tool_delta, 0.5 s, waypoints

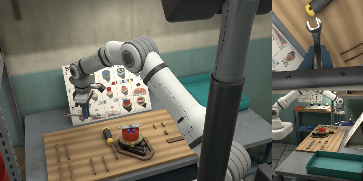R -232 716 1043, 0 100 0, -14 0 -99, 13. Base. Camera 1704, -1 50 87, 100 1 0

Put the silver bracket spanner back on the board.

R443501563499500444487
